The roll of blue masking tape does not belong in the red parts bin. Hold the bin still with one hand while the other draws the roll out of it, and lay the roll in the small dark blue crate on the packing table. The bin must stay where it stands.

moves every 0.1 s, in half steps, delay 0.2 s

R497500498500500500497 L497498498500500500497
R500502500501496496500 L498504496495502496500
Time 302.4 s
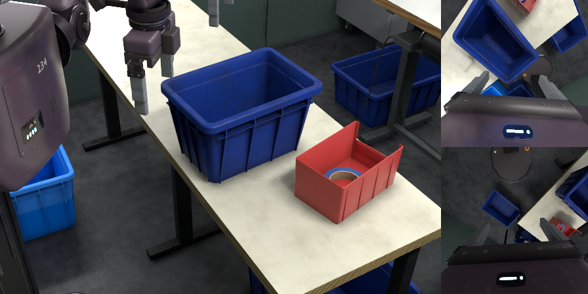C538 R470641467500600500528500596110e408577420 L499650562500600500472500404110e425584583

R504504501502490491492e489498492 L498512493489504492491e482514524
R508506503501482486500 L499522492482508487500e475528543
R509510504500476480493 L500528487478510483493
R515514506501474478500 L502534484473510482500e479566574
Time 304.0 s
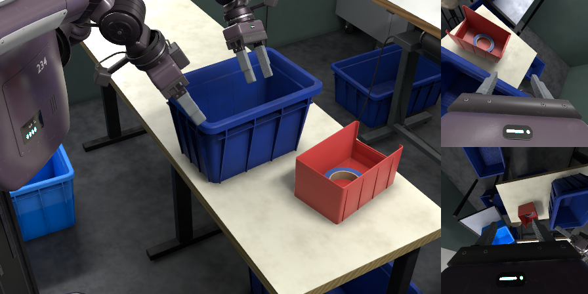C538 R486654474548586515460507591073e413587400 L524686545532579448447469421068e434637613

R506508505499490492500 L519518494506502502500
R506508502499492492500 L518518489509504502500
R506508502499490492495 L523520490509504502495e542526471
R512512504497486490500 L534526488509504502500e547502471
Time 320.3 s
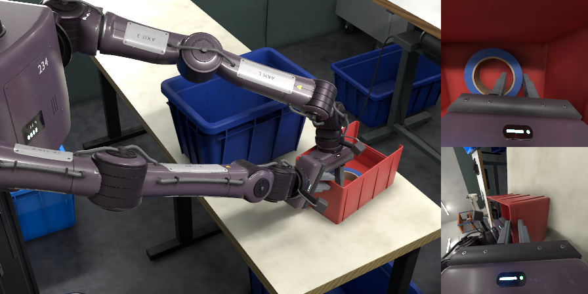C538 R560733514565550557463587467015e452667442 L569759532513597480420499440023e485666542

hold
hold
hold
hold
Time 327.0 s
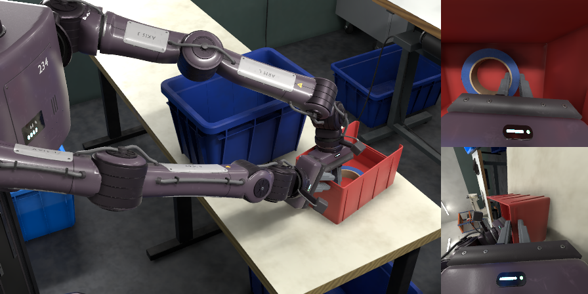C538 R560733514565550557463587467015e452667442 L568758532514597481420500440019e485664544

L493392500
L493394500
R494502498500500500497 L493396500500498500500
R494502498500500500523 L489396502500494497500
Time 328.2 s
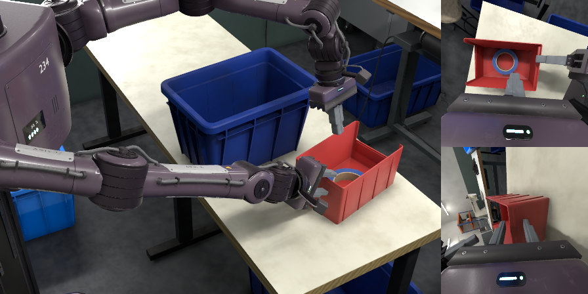C538 R560734514565550557463587467038e452667442 L567713534519597483425503434000e482638569

R491496498 L500512493499508502518
R491496498499500502497 L504530485496516505540
L504554481494522505540
R494496498 L505572484494522505540
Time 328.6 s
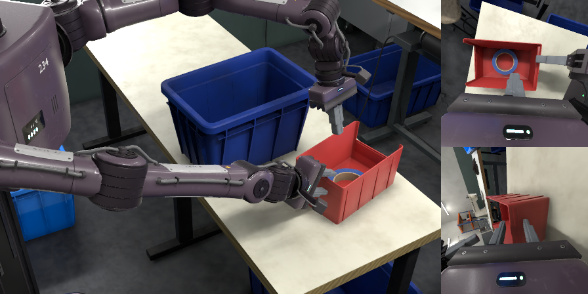C538 R560733514565550557463586467038e453666441 L567715534517597481422502437000e484640565

L500580490498514503540
R494496498501500498497 L498580493498506499529
L493582500
R493496500500500500497 L492578501
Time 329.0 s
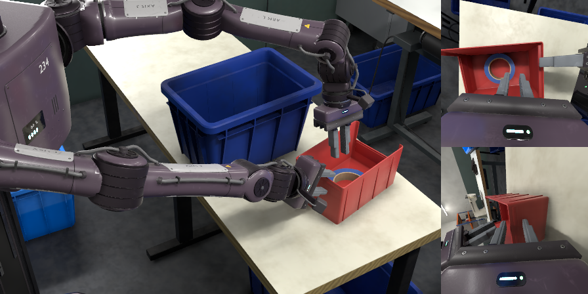C538 R560733514565551557462586466032e453666441 L569731530511596476414497448035e487650553

L493564500
R495496496500500500497 L492546497
L491522498
R494496498500500500497
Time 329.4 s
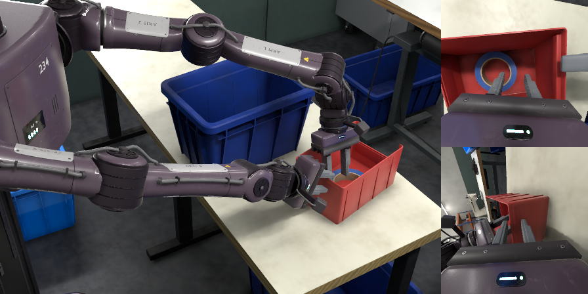C538 R560733514565551557462586466026e453666441 L569748531511596475414497449042e486660544

hold
R494496498500500500497
R494498498
R494498498500500500497 L490496497
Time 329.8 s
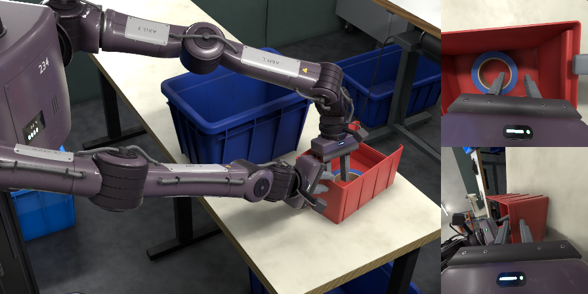C538 R560733514565551557462586466020e453666441 L569750531512596475414497448042e486661544

hold
R492500497500500500497
hold
R491502496500500500497
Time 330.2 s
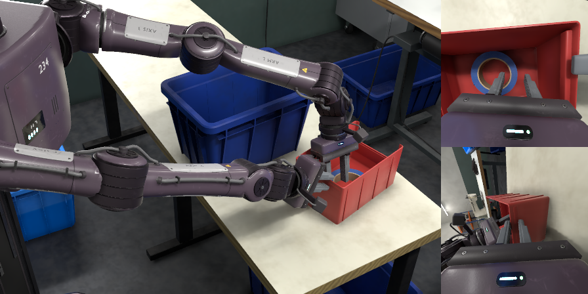C538 R560733514565551557462586467017e453666441 L569750531512596475414497448042e486661544

hold
R492502497499498502497
hold
R492504497500500500497
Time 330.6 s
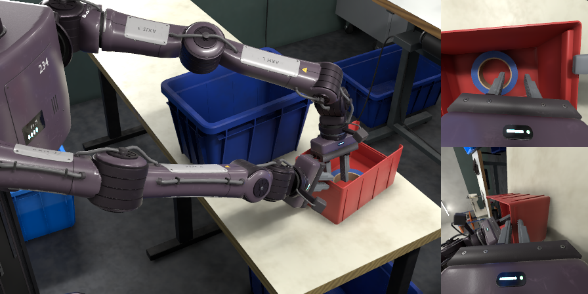C538 R560733514565550557462587467014e453666441 L569750531512596475414497448042e486661544

hold
hold
hold
hold
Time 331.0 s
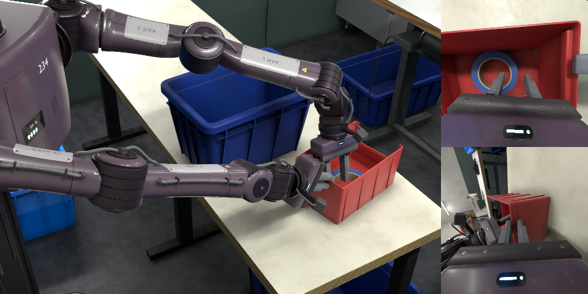C538 R560732514565550557463587467013e453666440 L569750531512596475414497448042e486661544

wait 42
L491508498e498506499
L491522498e496512502
L488528499
L488526499502498501500
L491522498
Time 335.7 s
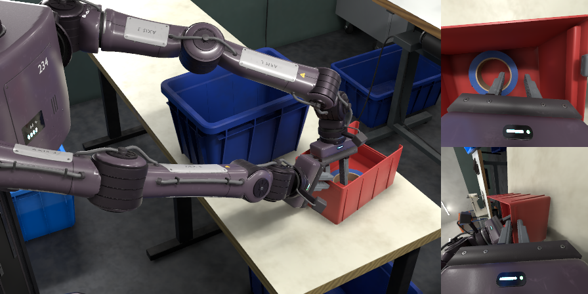C538 R560732514565550557463587467013e453666440 L569754531511596475414497448042e486662544

L492520497e495518494
L491510498e497508500
L492500501e498506499
Le498506496
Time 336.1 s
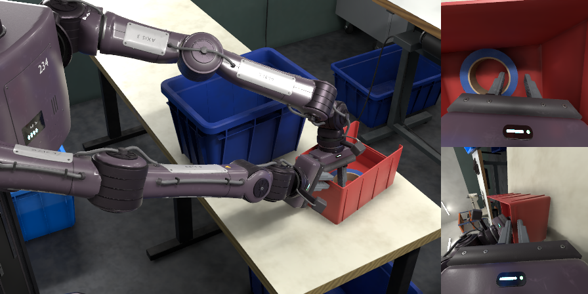C538 R560732514565550558463587467013e453666440 L568759530511597476415497448042e485666542

R492504497499500502500 L493496500500500500460
L491496498500500500460
L491496498501500498460
R492504497499500502497
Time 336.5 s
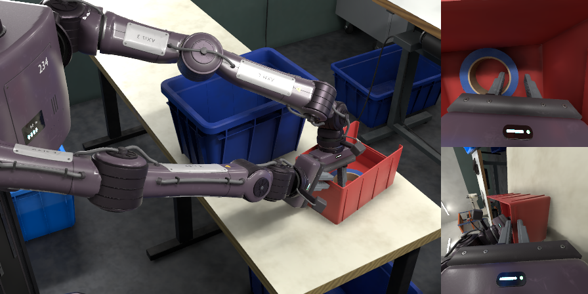C538 R560732514565550557462587467013e453666440 L568759530511596476415497448042e485666542

hold
L490496500500500500472
hold
hold
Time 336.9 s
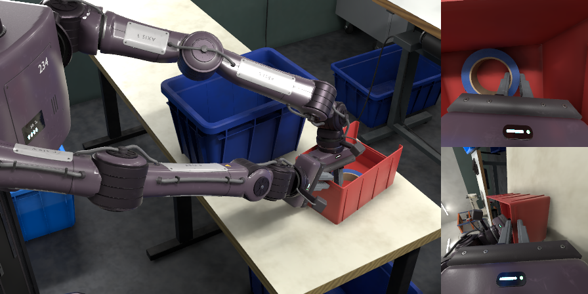C538 R560732514565550557462586467013e453666440 L568759530512597477415498448019e485665543

L493496500
hold
hold
hold
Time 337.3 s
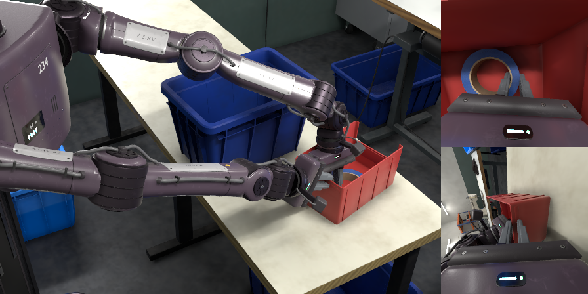C538 R560732514565550557462586467012e453666440 L569759530512597477415498448019e485665543

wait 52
L490472500
L490444500
L491416506
L484402511
L484394515
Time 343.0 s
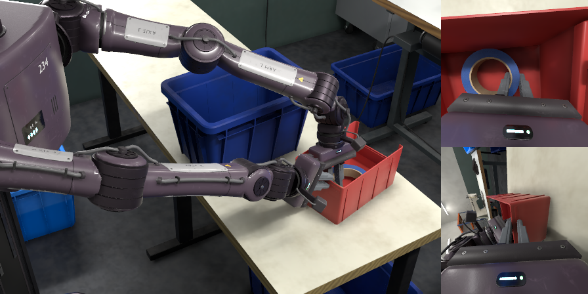C538 R560732514565550557462586467012e453666440 L568751530512597477415498448019e486657550

L484396515
L484396515500498500500
R494506498500500500526 L484396515500496500500
L475400516500488497500
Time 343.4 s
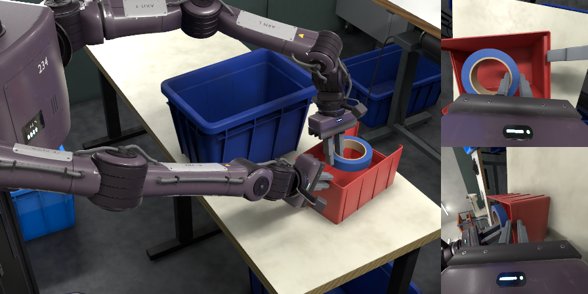C538 R560732514565550557462586467012e453666440 L566729534512596477415498448019e484643564

L466404519499480492500
L454410528498476489500e450470590
L445420533498476486500e440480590
L433434539498474486500
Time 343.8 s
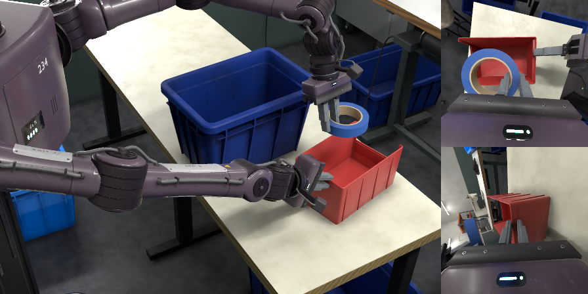C538 R560732514565550557463587467012e453666441 L562709537518596478420501440019e478636576

R494494495 L424448548498470486500
L422464554497468488500
R492494494 L420478560497470490500
R485486486 L420490565498470493500
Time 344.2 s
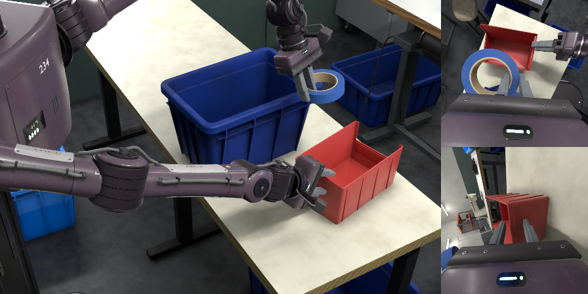C538 R559733515565551557462586467038e453666440 L548694547533593482435508424019e462635597

R474474478500500500512 L421498568499470494500
R462460471 L423506565500470497500
R453450467500498500522 L428510561501472498500
R445450476 L443512549500478500500
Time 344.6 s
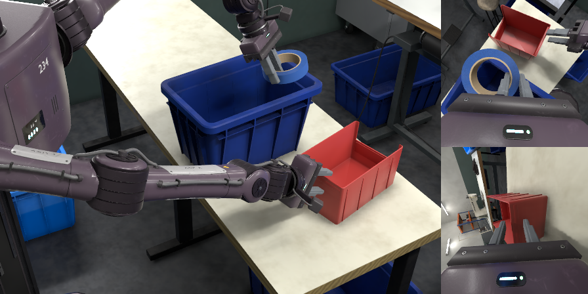C538 R556729511565551557462586466038e454660428 L528692564543590491459511410019e438645612

R442460487e494458448 L461508535500486500500e462508511
R452474491 L480504520e481496506
R467488490 L494502505502498501500
R482498494
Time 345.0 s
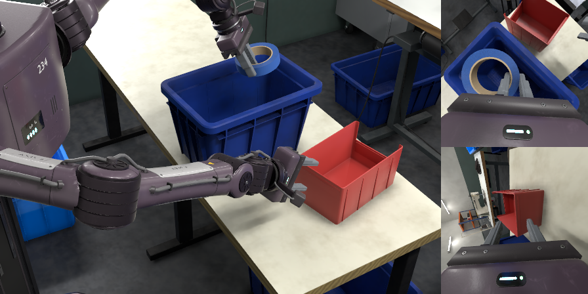C538 R544720506565550557463586466060e453650414 L517694573545589497472511405019e428648615

R492498497
hold
L496496499
hold
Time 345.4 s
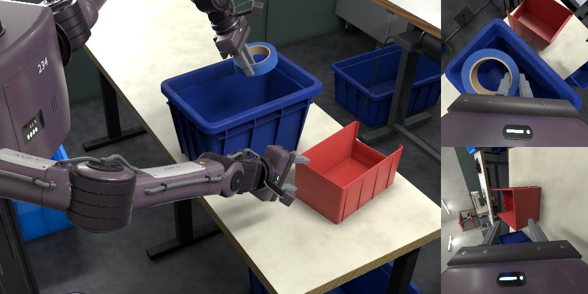C538 R541719505564551557462586466060e453649412 L517694574544590498473511404019e428647615

hold
R500498497 L497496498
R501498498 L495496496
hold
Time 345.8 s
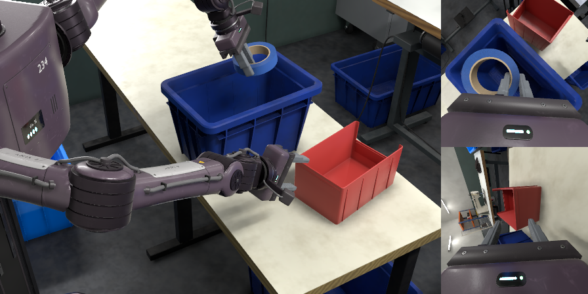C538 R541719505564551557462586466060e453649412 L517694574544590498473511404019e428647615

hold
hold
L497520498499500502500
L497544498498500506500
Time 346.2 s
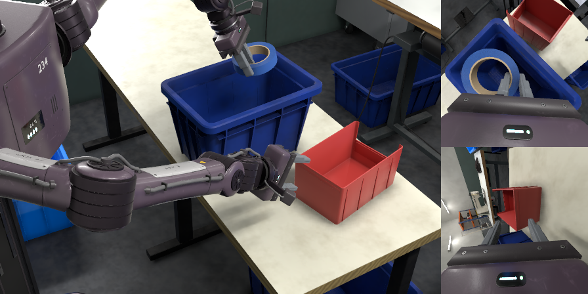C538 R542719505564551557462586466060e453649413 L517694573544590498473511404019e428648615

L496568499498500509500
L497582498497500510500
L497590498496500512500
L497590498496500512500
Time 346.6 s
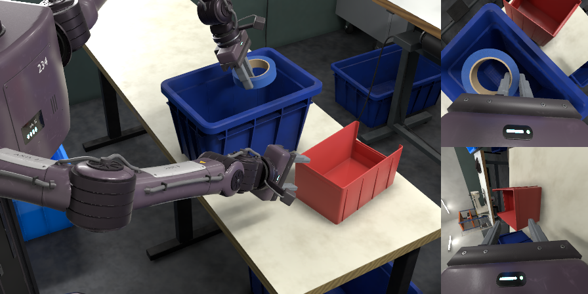C538 R542719505564551557462586466060e453649413 L517706573539592496472508404019e428647615

L495590496496500512500
L495590496497500510500
L497592498498500509500
L497590498500500507500
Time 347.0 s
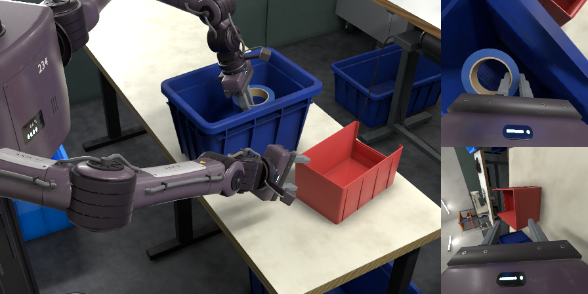C538 R542719506564551557462586466060e453649413 L517727573530595493471502404019e432647614

L497584498
L496576499
L497558500
L498540499
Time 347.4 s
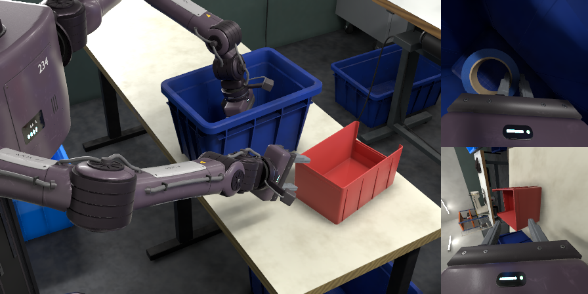C538 R542719505564551557462586466060e453649413 L517750573525596492471500404019e441648611

L497528498
L498520499498500499517
L498510499
L497502498
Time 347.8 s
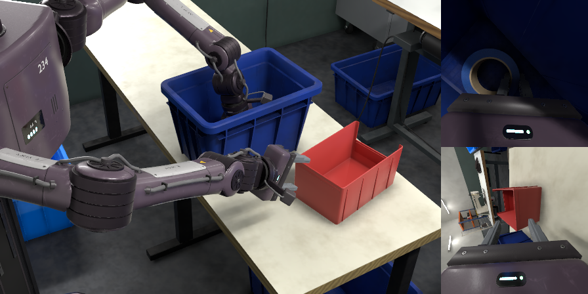C538 R542719505564551557462586466060e453649413 L517757573526596492471500404019e443649610

hold
hold
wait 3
L498474499
L498448499500500500507
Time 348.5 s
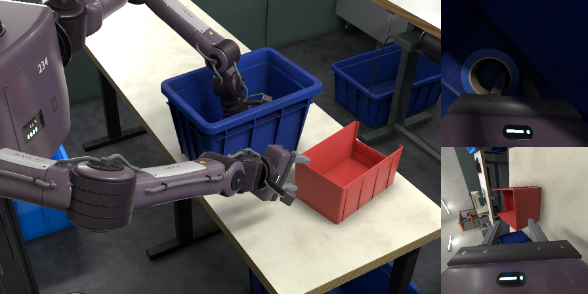C538 R542719505564551557462586466060e453649413 L517758573526596492471499404036e444650610

L497430500
L496420499503500500516
L497406500504498498500
L500398500502498497521
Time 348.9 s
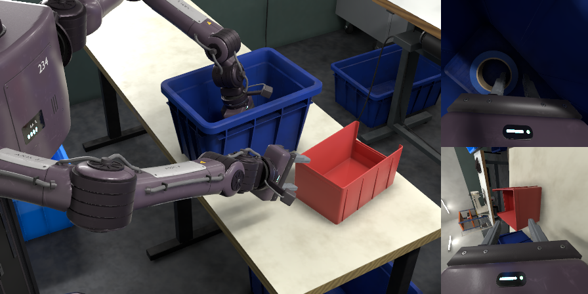C538 R542719506564551558462586466060e453649413 L517749573526596492471499404036e440648612

L500396500503500492500
L501396498504500488506
L501394498505500486500
L500394500505500486505e490504503
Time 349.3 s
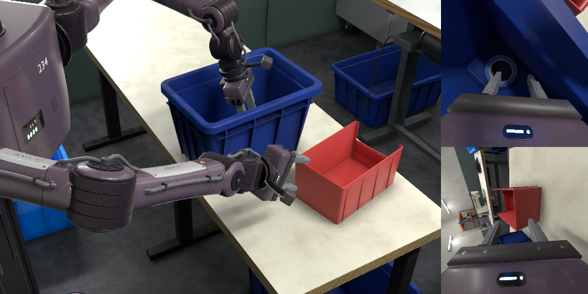C538 R542719505564551558462586466060e453649413 L517724573531595495472504404063e432646614

L501398498504500488500e497506500
L501406498503500490500
L501428498503500492500
L500454500502500494500e506490499
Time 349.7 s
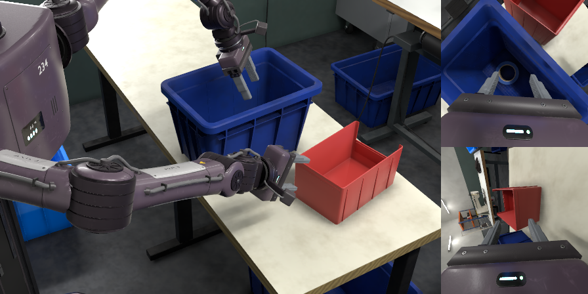C538 R541719505564551558462586466060e453650413 L518701573541591498473509404068e429647615

Re504500505 L498468499501500496500e500482500
L498482499501500498503e501486498
hold
hold
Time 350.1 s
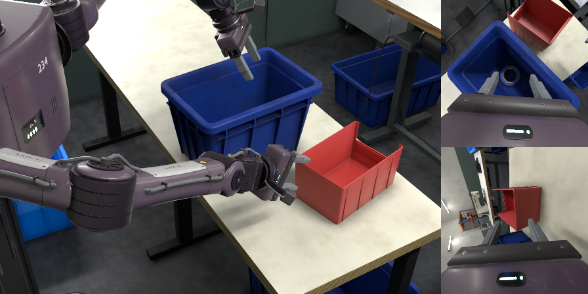C538 R542719505564551558462586466060e453649413 L518692573544590499473512404068e429644615

hold
hold
hold
hold
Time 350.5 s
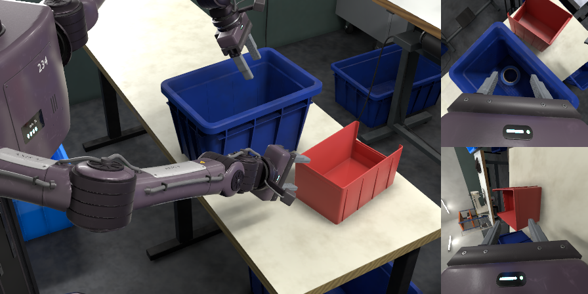C538 R542719506564551557462586466060e453649413 L518692573544590499473512404071e430644615

hold
hold
hold
hold
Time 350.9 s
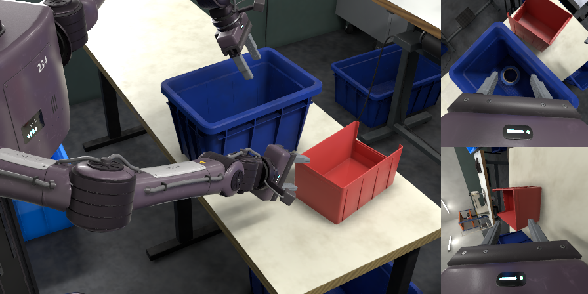C538 R541719505564551557462586466060e453649413 L518692573544590499473512404071e430644615

hold
hold
hold
hold
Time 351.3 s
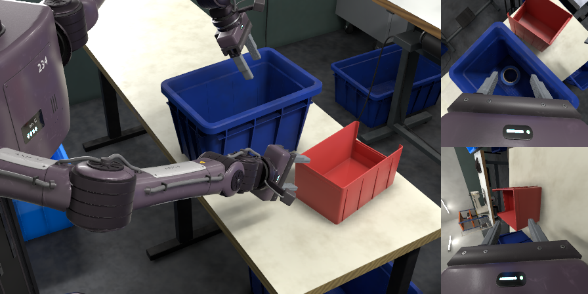C538 R542719505564551557462586466060e453649413 L518692573544590499473512404071e430644615

done
